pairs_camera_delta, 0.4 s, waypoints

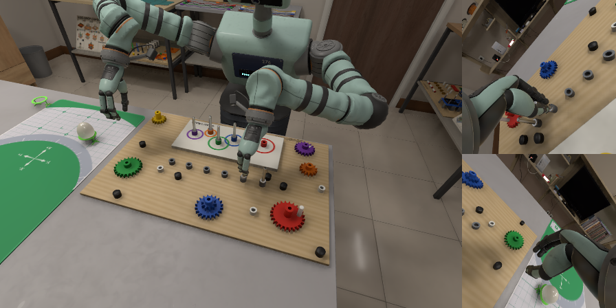R -289 -110 635, -3 74 67, -29 64 -71, 27, tips 12 19 104, 20 59 105, 6 59 106. L 34 34 601, -3 74 68, 29 -64 71, 1, tips 13 -32 105, 20 -44 106, 6 -47 106. Base. Camera 482, 3 -74 -67

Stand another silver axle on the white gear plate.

R: position x=+0 y=+0 z=+0 rotation rx=+0.0 ry=-0.1 rz=+0.1 thumb thumb_x=+0 thumb_y=+0 thumb_z=+0 index index_x=+0 index_y=+0 index_z=+0 middle middle_x=+0 middle_y=+0 middle_z=+0 | L: position x=+0 y=-4 z=-3 rotation rx=-0.2 ry=+0.0 rz=+0.0 grip=-1 thumb thumb_x=+0 thumb_y=-2 thumb_z=-1 index index_x=+0 index_y=+2 index_z=+0 middle middle_x=+0 middle_y=+1 middle_z=-1 | base forward=+0 left=+0 turn_left=+0.0
